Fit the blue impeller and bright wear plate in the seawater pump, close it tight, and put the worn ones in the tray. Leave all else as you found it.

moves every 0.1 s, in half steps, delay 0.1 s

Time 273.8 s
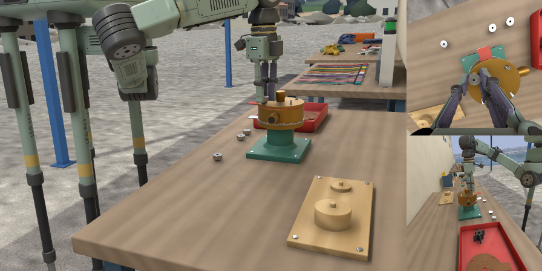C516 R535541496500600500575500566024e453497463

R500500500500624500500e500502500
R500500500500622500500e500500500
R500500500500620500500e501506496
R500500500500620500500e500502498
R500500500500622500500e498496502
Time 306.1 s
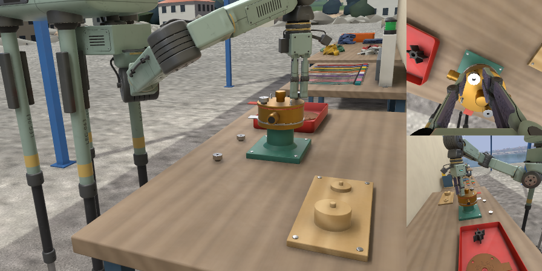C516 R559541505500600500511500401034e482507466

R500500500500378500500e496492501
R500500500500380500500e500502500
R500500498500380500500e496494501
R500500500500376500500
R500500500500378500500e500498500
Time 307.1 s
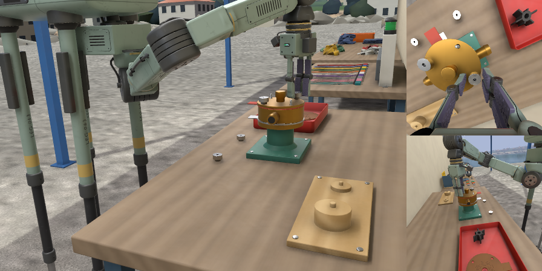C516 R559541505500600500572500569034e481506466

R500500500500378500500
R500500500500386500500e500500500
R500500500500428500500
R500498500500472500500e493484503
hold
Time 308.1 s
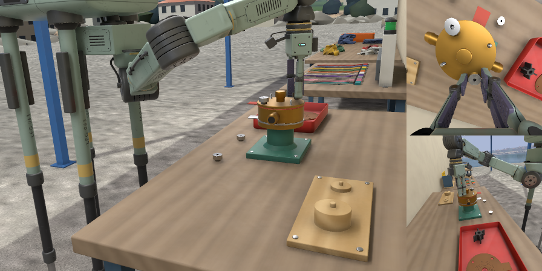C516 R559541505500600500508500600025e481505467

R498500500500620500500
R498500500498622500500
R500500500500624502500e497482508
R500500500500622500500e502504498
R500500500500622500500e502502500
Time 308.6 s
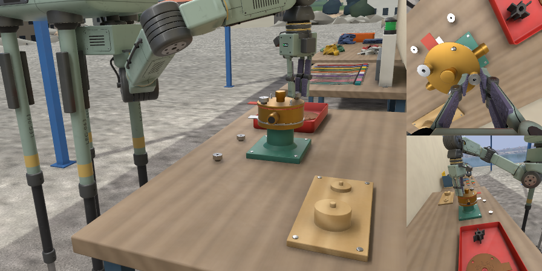C516 R559541505500600500592500539024e478497469

R500500500500620500500e500500500
R500500500500620500500e498496502
R500500500500622500500e502504498
R500500498500622500500e500500500
R500500498500624500500e502500500
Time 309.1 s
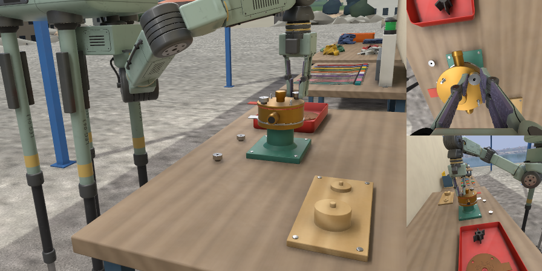C516 R559541505500600500577500436024e478498468

R500500498500624502500e499492504
R500500498500622502500e502500500
R500500498500620500500e502504498
R500500498500620500500e500500500
R498500498500622500500e500504498
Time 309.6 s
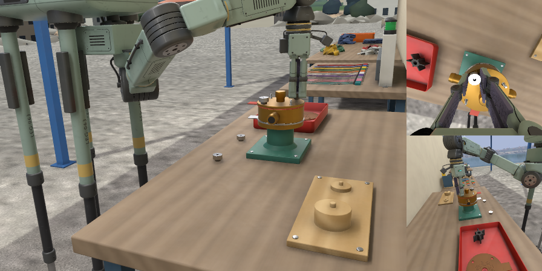C516 R559541505500600501475500403024e478498469

R498500498500624500500e500496502
R498500498500622502500e500500500
R498500498500624502500e500496502
R498500498500620502500e502502500
R498500498500620502500e498494502
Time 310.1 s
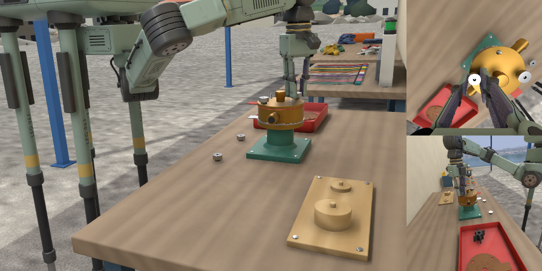C516 R559541505500600501402500480024e478498469

R498500498500622502500e500500500
R498500498500614502500e497492504
R498500500500574502500
hold
hold
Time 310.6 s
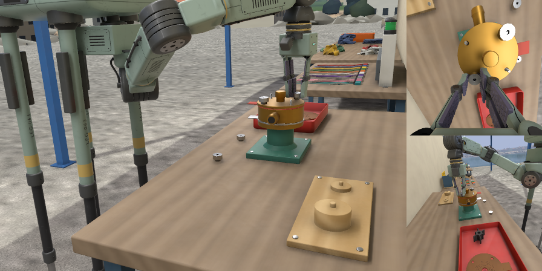C516 R559541505500600500422500563024e477496469

hold
R498500500500488502510
R498500500500472502500
R498500500500434500500
R498500500500396500500
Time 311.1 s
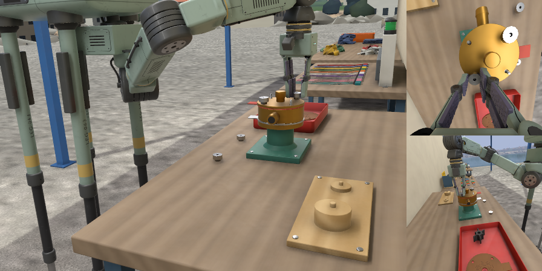C516 R559541505500600500415500552024e478496469

R498500500500378500500e518544486
R498500500500376500500
R500502500500378500500
R500502500500376500500e507514497
R500500500500376500500e504502501
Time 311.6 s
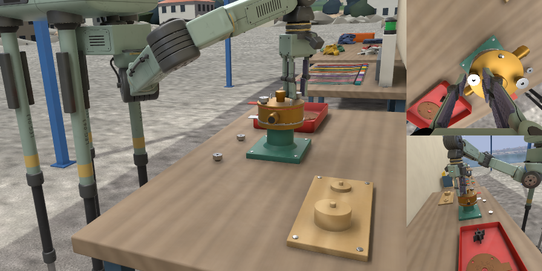C516 R559541505500600501415500447034e481506466

R500498500500380500500e498492502
R500500500500378500500
R500500498500376500500e498494502
R500502500500378500500
R498500500500380500500e496496499
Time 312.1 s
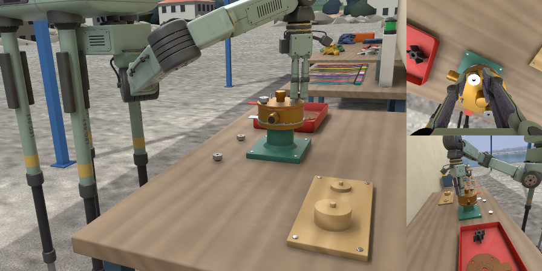C516 R559541505500600500520500402034e482506466

R500500502500376500500e500504498
R500498500500376500500e496492501
R500500500500378500500
R500500498500380500500e498500500
R500502500502380500500e498500500
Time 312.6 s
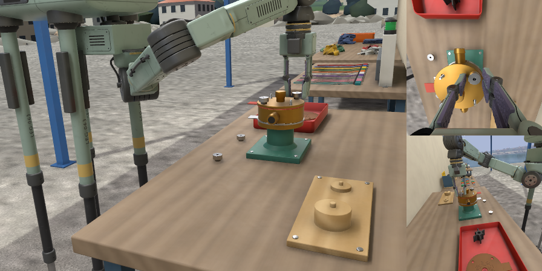C516 R559541505500600500594500466034e482507466

R500500500500380500500e498494502
R500500500500378500500e500500500
R500500500500378500500e498496500
R500500500500378500500e500500500
R500500500500376500500e502502500
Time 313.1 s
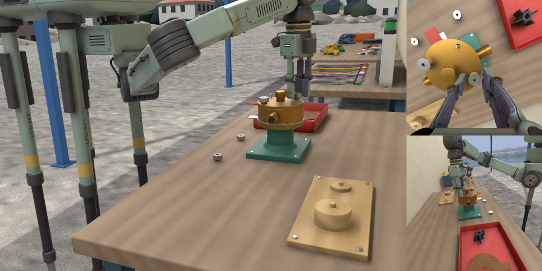C516 R559541505500600500564500577034e481506466

R500500500500378500500e500502500
R500500500500388500500
R500500500500426500500
hold
R500500500500496500500
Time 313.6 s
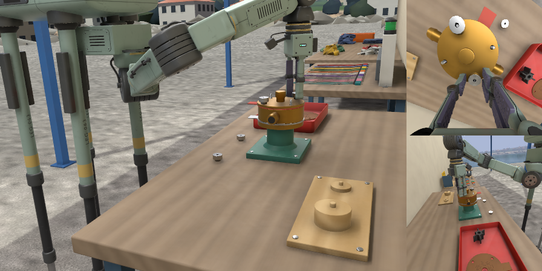C516 R559541505500600500492500600034e482508466

hold
hold
R500500500500512500486
R500498500500530500500
R500498500500566500500e489474505
R500500500500600500500
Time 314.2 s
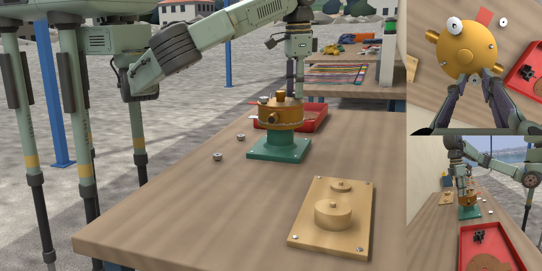C516 R559541505500600500502500600030e482508466

R500500498500618500500
R500500498500620500500
R500500498500620500500
R500500498500622500500e491480507
R500500498500624500500e498496502
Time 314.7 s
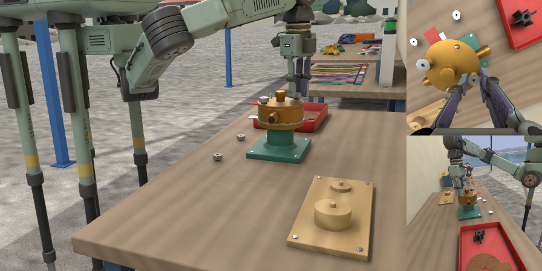C516 R559541505500600500586500551024e478498468

R498500498500622500500e500500500
R498500498500620502500e502504498
R498500498500622502500e500496502
R498500498500624502500e500500500
R498500498498620502500e498496502
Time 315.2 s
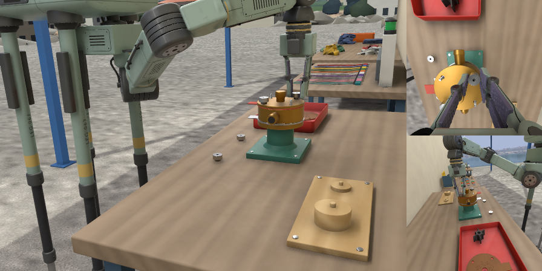C516 R559541505500600501583500444024e478498469

R498500498500622502500e502504498
R498500498500622500500e500500500
R498500498500620500500e500502500
R498500500500622502500e500496502
R498500500500622502500e502498500
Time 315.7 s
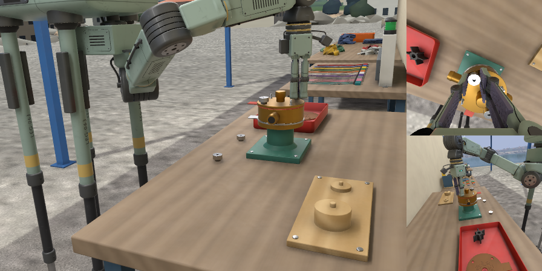C516 R559541505501600500487501401024e478498468

R498500500500622502500e502504498
R498500500500622502500e500500500
R498500500500622502500e502506498
R498500500500624502500e500496502
R498500500500622502500e502502500
